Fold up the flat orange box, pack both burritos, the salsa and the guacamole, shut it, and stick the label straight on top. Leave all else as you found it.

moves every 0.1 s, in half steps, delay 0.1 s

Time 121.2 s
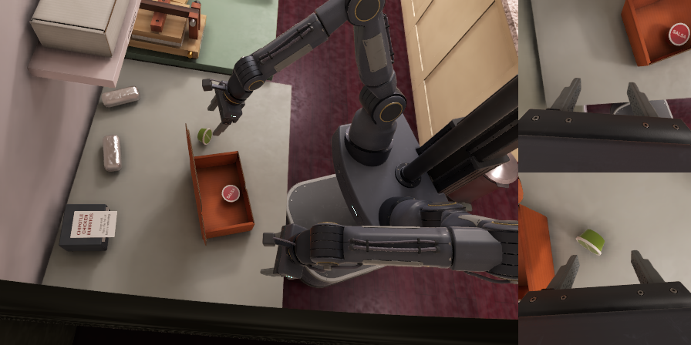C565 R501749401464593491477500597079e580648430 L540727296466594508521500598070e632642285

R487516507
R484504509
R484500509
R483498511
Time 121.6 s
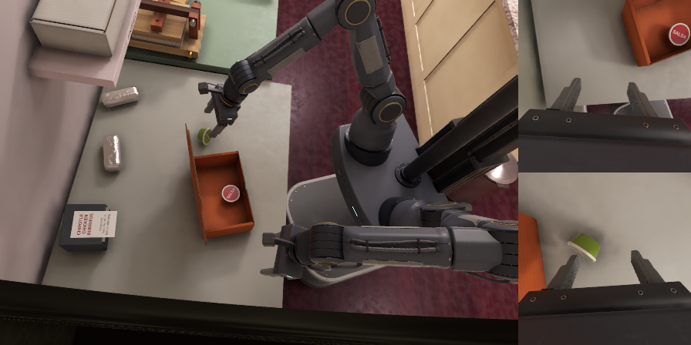C565 R498752403464593491478500597079e577650431 L540727296466594508521500598070e632642285

R483498511
R481498510
R484498509
R483496507
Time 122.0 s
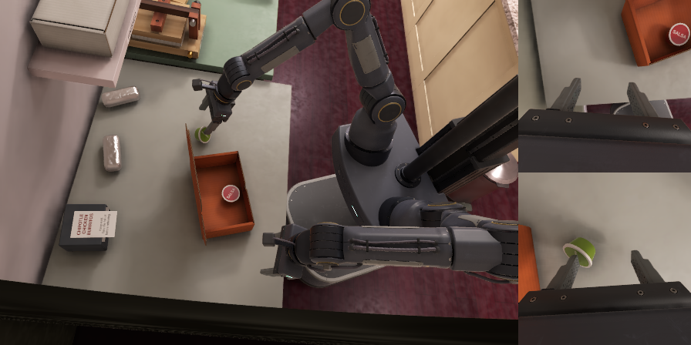C565 R494752405464593491477500597079e575652432 L540727296466594508521500598070e632642285

R482486490
R482476470
R485470457
R485468457
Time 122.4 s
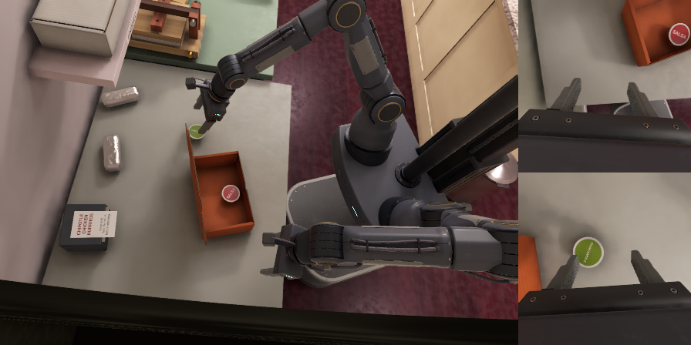C565 R490749401464593491477500597079e574653429 L540727296466594508521500598070e632642285

R492478473
R499492490
hold
hold
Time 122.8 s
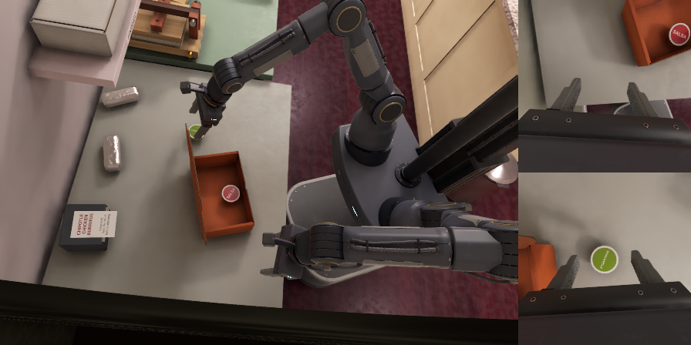C565 R488746397464593492477500597079e573653427 L540727296466594508521500598070e632642285

R503532499
R504566497500500500497
R503572499
R501550498
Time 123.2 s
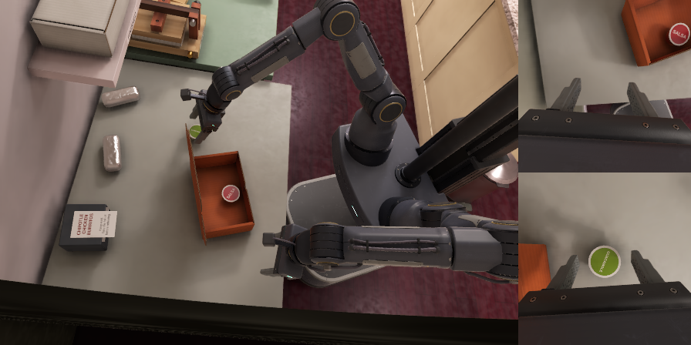C565 R488756396464593492477500597079e569656425 L540727296466594508521500598070e632642285

R502526501
R502508501
R503500499500500500497
R503498499
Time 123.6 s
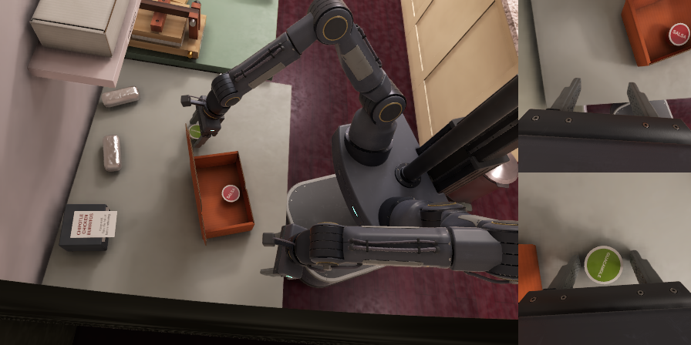C565 R488760396464593492478500597073e567658425 L540727296466594508521500598070e632642285

R503498499500500500497
hold
R502498501500500500497
hold
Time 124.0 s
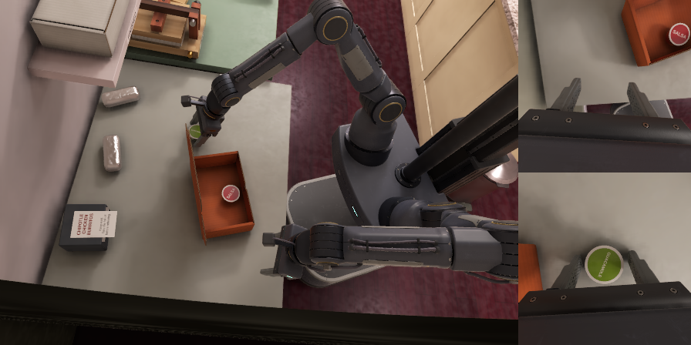C565 R488760396464593492478500597067e567658425 L540727296466594508521500598070e632642285

R500498500500500500497
hold
R503498499499500502497
hold
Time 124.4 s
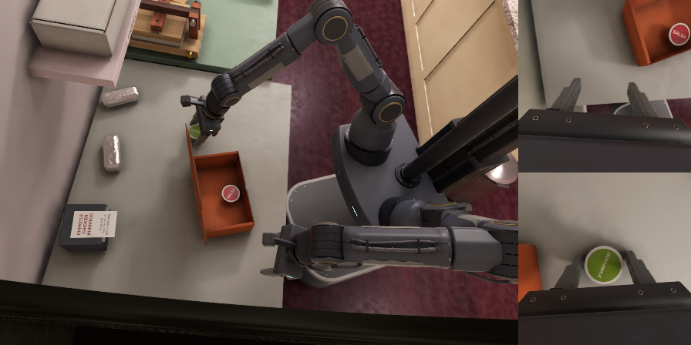C565 R488760396463593491478500597061e567658425 L540727296466594508521500598070e632642285

R502498501500500500497
hold
R503498499500500500497
R503498499
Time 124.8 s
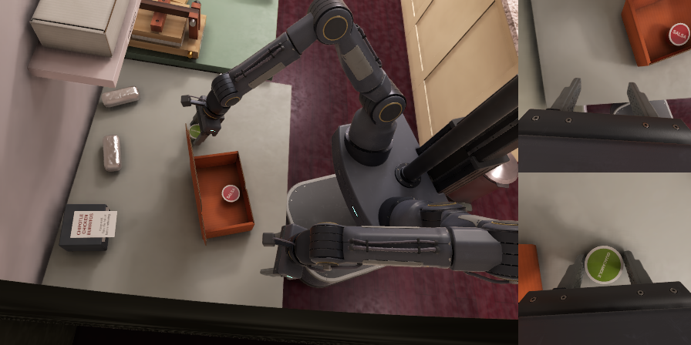C565 R488760396464593491478500597055e567658425 L540727296466594508521500598070e632642285

R502498501500500500497
hold
R502498501500500500497
hold
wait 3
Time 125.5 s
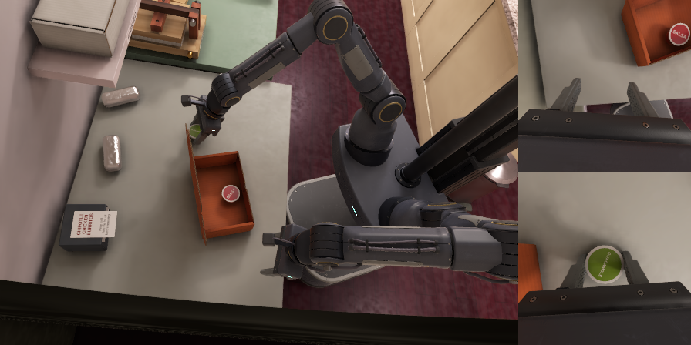C565 R488760396464593491478500597052e567658425 L540727296466594508521500598070e632642285

R501488498
R502470496
R500432496
R503402495
R507404479
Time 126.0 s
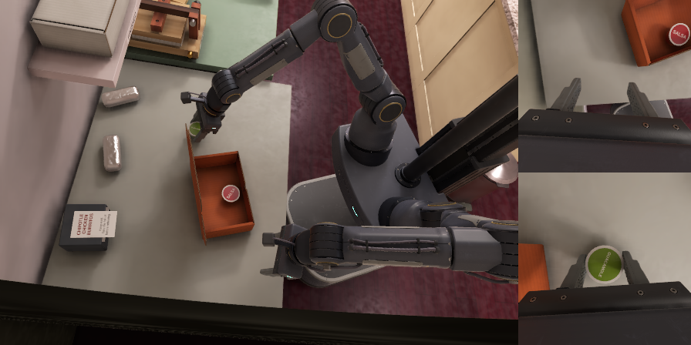C565 R488753396464593491478500597052e570655425 L540727296466594508521500598070e632642285

R513426455
R520458426502500501500
R527482405
R531494389
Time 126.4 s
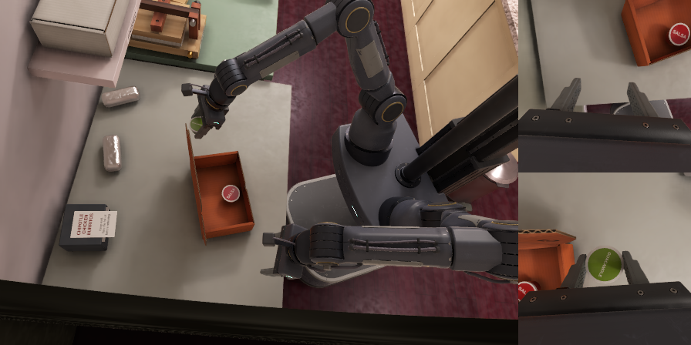C565 R491737384463593492478500597052e576649419 L540727296466594508521500598070e632642285

R531498389e491504445
R531498389
R531498389
R521506391
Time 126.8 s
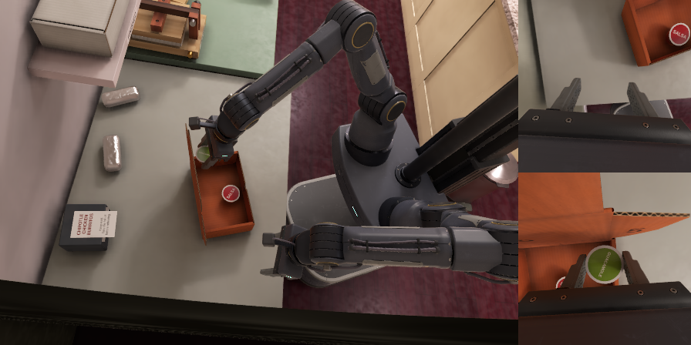C565 R497737362463593492478499597052e575649410 L540727296466594508521500598070e632642285

R514516396
R507512438
R503502481
hold
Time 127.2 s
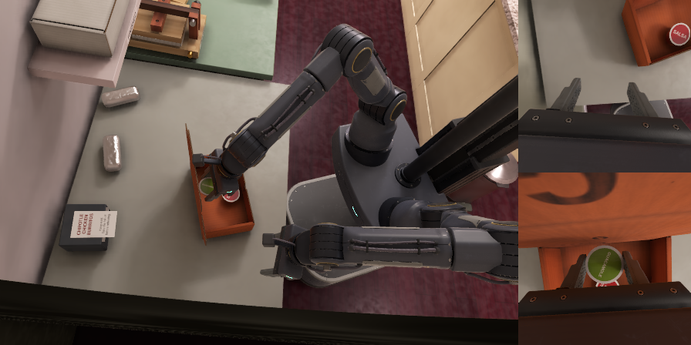C565 R500739342463593492478499598052e573653397 L540727295466594508521500598070e632642285

hold
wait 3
R501498503
hold
R501498503
